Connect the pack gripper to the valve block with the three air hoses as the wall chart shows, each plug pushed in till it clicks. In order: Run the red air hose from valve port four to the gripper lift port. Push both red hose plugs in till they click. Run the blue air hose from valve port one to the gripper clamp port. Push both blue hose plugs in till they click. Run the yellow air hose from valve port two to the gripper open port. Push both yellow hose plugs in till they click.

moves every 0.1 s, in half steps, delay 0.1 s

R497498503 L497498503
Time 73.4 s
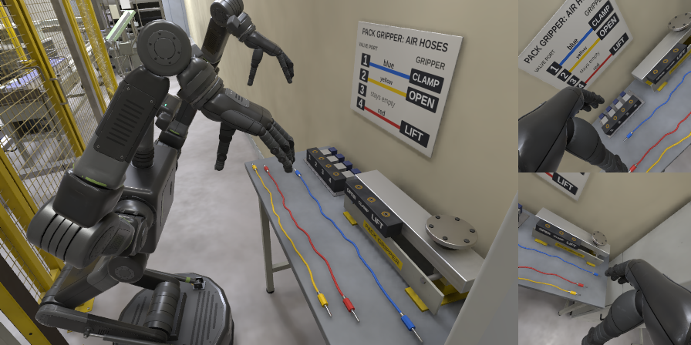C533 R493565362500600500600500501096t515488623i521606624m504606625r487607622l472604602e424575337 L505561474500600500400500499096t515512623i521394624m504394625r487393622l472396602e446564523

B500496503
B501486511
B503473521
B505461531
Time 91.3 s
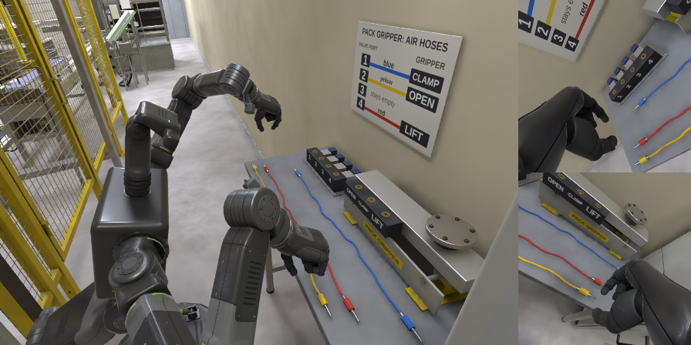C533 R515626355496600499597504523013t515527624i515566625m506544575r490540566l478539559e473621290 L501603484491593535403500474013t515473624i516434626m506457575r490460567l479461560e431579518

R501488522486496493500e516468517
R499488518486498493500e513470514
R499488513486498493500e508472514 Le500500500
R500488511489498494500e506472513
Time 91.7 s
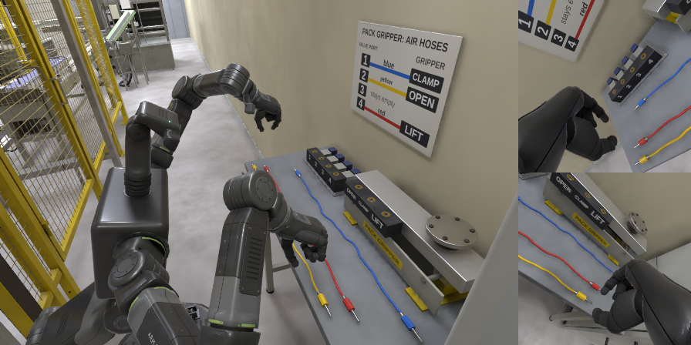C533 R516624359501599490597502525013t515527624i515566625m506544575r490540566l478539559e476617292 L501603484491593535403500474013t515473624i516434626m506457575r490460567l479461560e431578518

R500490509489498496500e506476513
R500490509491500495500e503480507
R498492505493500494500e504486509
R497492503494500496500e499486503
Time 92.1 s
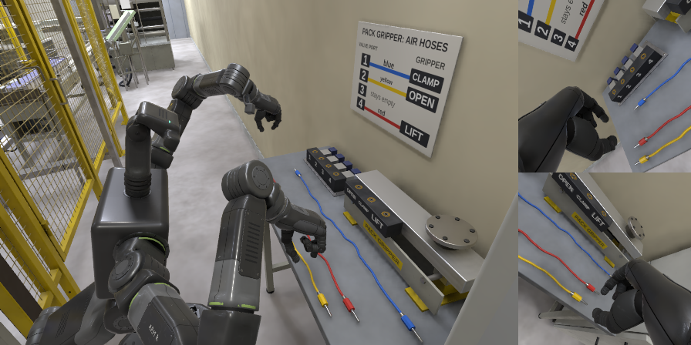C533 R517622360505598481597500526013t515527624i515566625m506544575r490540566l478539559e477611295 L501603484491593535403500474013t515473624i516434626m506457575r490460567l479461560e431578518

Re499490503
hold
hold
hold
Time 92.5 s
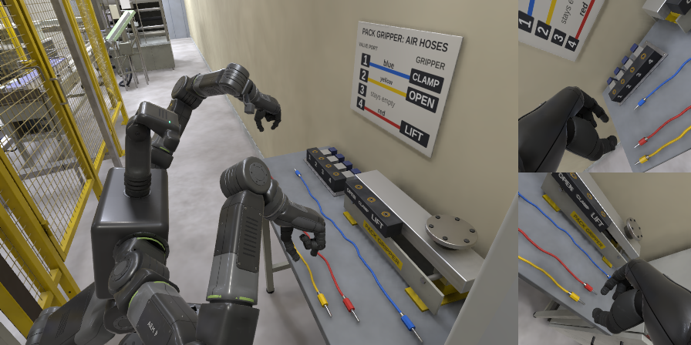C533 R516622360505598479597500526013t515527624i515566625m506544575r490540566l478539559e476610295 L501603484491593535403500474013t515473624i516434626m506457575r490460567l479461560e431578518

hold
R522520499487498495500 L494540522510500502500
R542542497472498491500 L491580543519500504500
R556558497465498489500 L491606559523500507500
R556556497465500489500 L491604559525498507500
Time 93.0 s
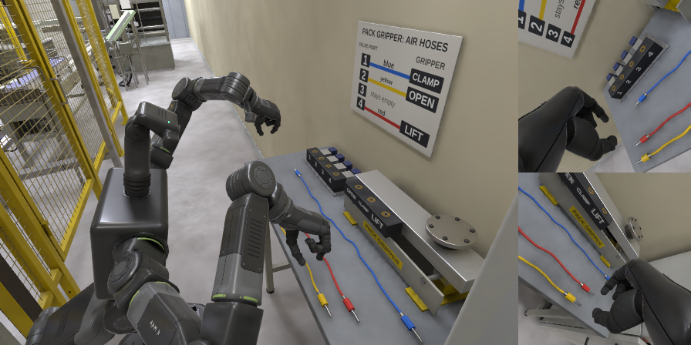C533 R521626359508595470596500527013t515527624i515566625m506544575r490540566l478539559e478611296 L501611488489591541403500474013t515473624i516434626m506457575r490460567l479461560e431582521

R554556494464498488500 L488604556526498508500e499536527
R551554493466498487500 L487600554526500508500e499532522
R553556492467498489500 L489602553525500507500e503536523
R550552493469498490500 L490596551522500506500e508538518
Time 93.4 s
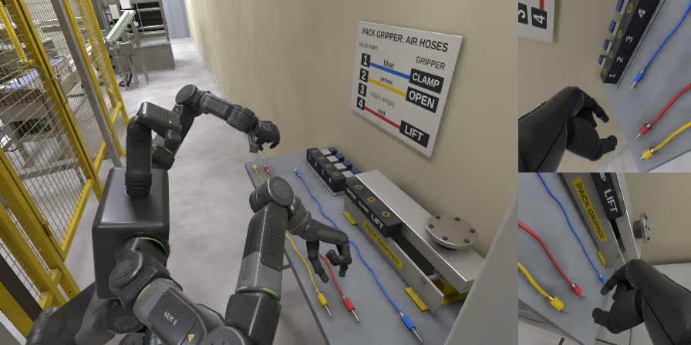C533 R533637357515584448596500528013t515527624i515566625m506544575r490540566l478539559e484613301 L499632500484581556404500474013t515473624i516434626m506457575r490460567l479461560e431589527

R533536496479498492500 L493564534515500504500
R511512500491500495500 L495524513
R497496499
hold
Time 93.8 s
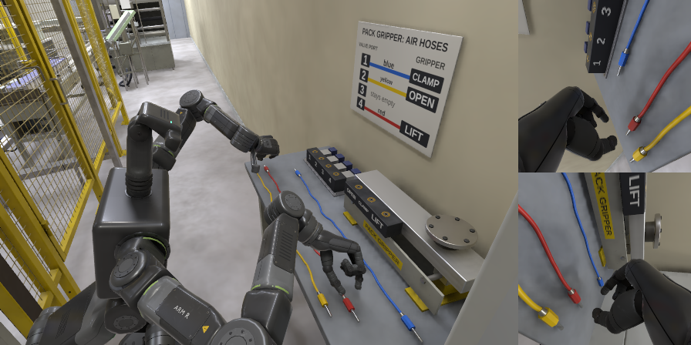C533 R541645356519574436596500528013t515527624i515566625m506544575r490540566l478539559e487615304 L498645508482574565404500474013t515473624i516434626m506457575r490460567l479461560e432595529

hold
hold
L500498500
R500498500 L500498500
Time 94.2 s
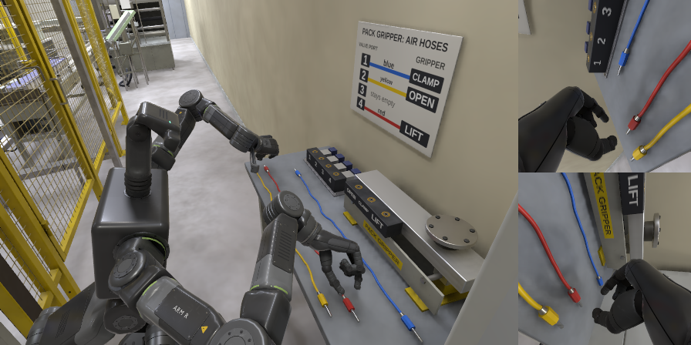C533 R540644356519574436596499528013t515527624i515566625m506544575r490540566l478539559e487615304 L498645508482574564404500474013t515473624i516434626m506457575r490460567l479461560e432595529

hold
L500498500
hold
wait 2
R497528499 L497526499
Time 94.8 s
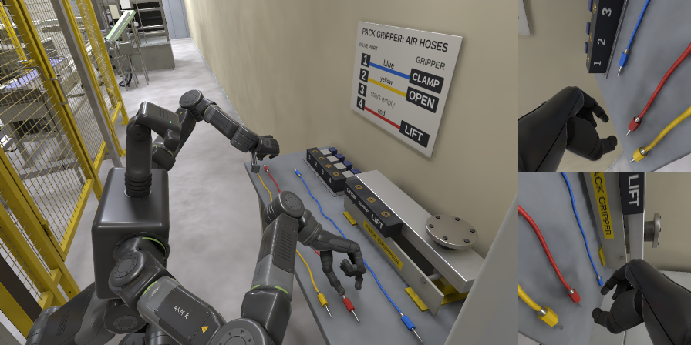C533 R540645355519574436596499528013t515527624i515566625m506544575r490540566l478539559e487615304 L498645508482574564404500474013t515473624i516434626m506457575r490460567l479461560e432595529

R497554499500502500500 L495550498
R499560498 L496556500
R500542500 L498540501
R497530499500500500500 L497530499
